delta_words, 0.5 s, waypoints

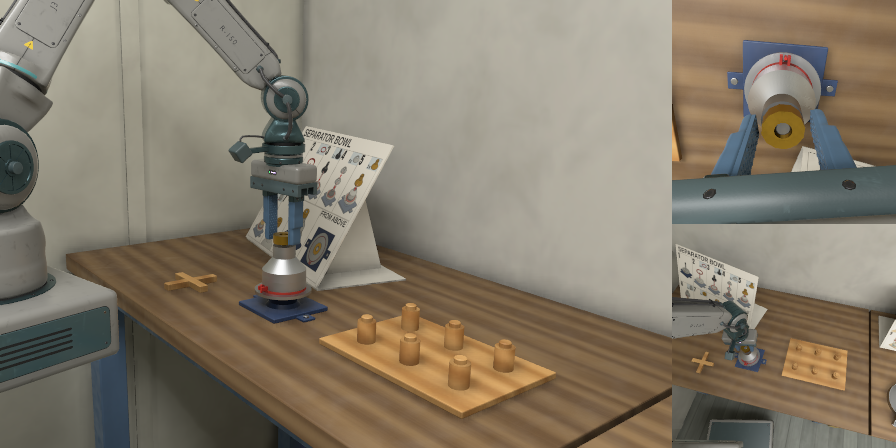R -82 272 1116, 0 100 1, -75 -1 66, 44. Base. Camera 1201, 1 22 98, 100 -3 0

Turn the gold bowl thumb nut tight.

R away 1 ccw 63 tipright 1 B501500500
